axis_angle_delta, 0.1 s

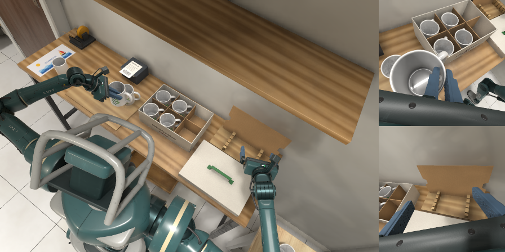R 455 -376 298, 85 22 -47, 25 -97 0, 110. L 445 280 235, 44 -52 -73, -76 -65 0, 11. Base. Camera -58 -225 1149, 49 14 -86, 45 -89 11

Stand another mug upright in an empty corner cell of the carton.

right position: 0.0 0.0 0.0
left position: 1.6 -5.0 0.1; rotation: -0.10 -0.08 0.99 4.0; gripper: 0.0
